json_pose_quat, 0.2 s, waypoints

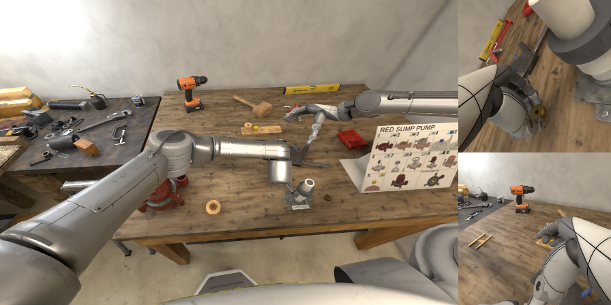R 577 -333 264, -10 61 -79, 98 17 1, 104, tips 8 -18 128, 25 121 130, 6 121 130, -12 122 126. L 506 -278 38, 17 14 -98, -66 75 0, 20, tips 16 -34 134, 25 -71 135, 6 -69 135, -11 -44 65. Base. Camera 133 -15 689, 65 -9 -76, -14 -99 0
{"right": {"position": [0.577, -0.333, 0.264], "rotation": [0.247, -0.606, -0.726, -0.214], "gripper": 0.104, "thumb": [0.008, -0.018, 0.128], "index": [0.025, 0.121, 0.130], "middle": [0.006, 0.121, 0.130], "ring": [-0.012, 0.122, 0.126]}, "left": {"position": [0.506, -0.278, 0.038], "rotation": [0.104, -0.351, 0.930, 0.038], "gripper": 0.020, "thumb": [0.016, -0.034, 0.134], "index": [0.025, -0.071, 0.135], "middle": [0.006, -0.069, 0.135], "ring": [-0.011, -0.044, 0.065]}, "base": [0.000, 0.000, 0.000]}

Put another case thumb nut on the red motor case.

{"right": {"thumb": [0.007, -0.019, 0.128], "middle": [0.007, 0.121, 0.130]}, "left": {"position": [0.506, -0.277, 0.046], "rotation": [0.104, -0.351, 0.930, 0.039], "gripper": 0.005, "thumb": [0.017, -0.050, 0.129], "index": [0.024, -0.062, 0.133], "middle": [0.006, -0.061, 0.132], "ring": [-0.011, -0.044, 0.063]}}
